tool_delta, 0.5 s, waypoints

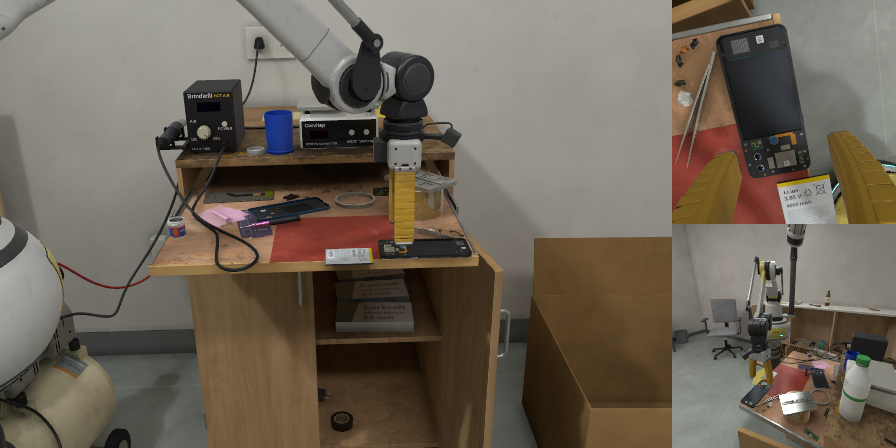R 99 419 1027, -1 100 0, 1 0 -100, 79. Camera 1212, -1 37 93, 100 3 0

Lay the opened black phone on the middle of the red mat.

R543493502501501500499
